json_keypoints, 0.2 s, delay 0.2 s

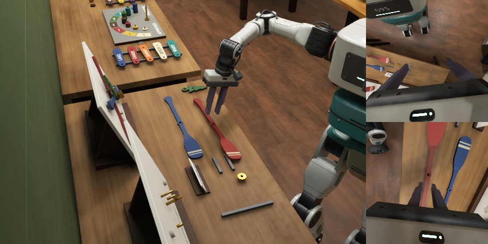R 315 -491 53, 22 -9 -97, 90 -38 23, 30. L 350 130 434, 0 0 -100, 0 100 0, 128. Base. Camera 1249 396 997, -52 -59 -61, -74 68 -3
{"right": {"points": [289.4, -480.1, 169.8, 293.1, -481.1, 47.3, 337.7, -500.0, 58.9]}, "left": {"points": [349.8, 130.1, 553.7, 349.7, 204.0, 433.6, 349.8, 56.0, 433.7]}, "base": [0.0, 0.0, 0.000]}

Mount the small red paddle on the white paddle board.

{"right": {"points": [295.0, -483.1, 142.3, 298.7, -484.2, 19.8, 343.1, -503.4, 31.5]}}
